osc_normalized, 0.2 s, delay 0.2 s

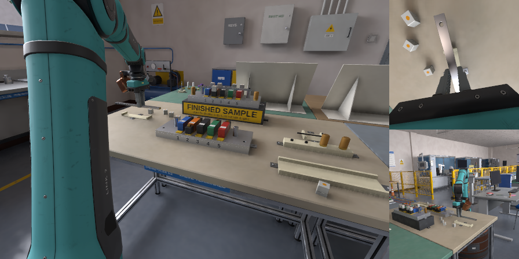R 721 388 872, 0 0 -100, -100 -1 0, 17. Base. Camera 24 -192 1107, 85 35 -39, 38 -92 1

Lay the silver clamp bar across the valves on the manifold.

[-0.071, -0.308, 0.038, 0.000, 0.000, 0.000, 1.00, 0.000, 0.000, 0.000]
